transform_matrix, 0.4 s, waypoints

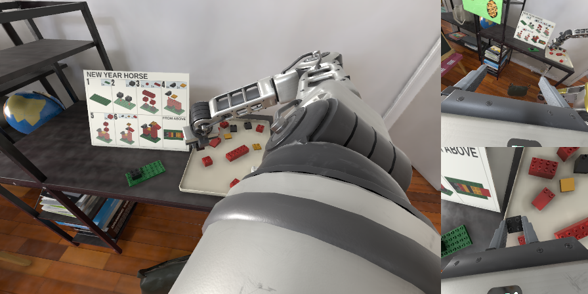R 396 -487 67, 34 -31 -88, -66 -75 1, 30. L 318 401 276, 53 -78 -34, -82 -57 4, 110. Base. Head -62 43. Camera 80 -73 524, 35 -65 -68, -88 -48 0
right matrix: 0.664 -0.664 0.345 0.396 -0.585 -0.748 -0.313 -0.487 0.466 0.006 -0.885 0.067; gripper: 0.030
left matrix: 0.222 -0.819 0.529 0.318 -0.256 -0.573 -0.779 0.401 0.941 0.038 -0.337 0.276; gripper: 0.110
base: 0.000 0.000 0.000
head: -1.074 0.744

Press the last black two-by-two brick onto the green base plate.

right matrix: 0.755 -0.521 0.399 0.476 -0.461 -0.854 -0.243 -0.385 0.467 -0.001 -0.884 0.063; gripper: 0.000
left matrix: 0.222 -0.819 0.529 0.318 -0.255 -0.573 -0.779 0.401 0.941 0.038 -0.336 0.276
base: 0.000 0.000 -0.001
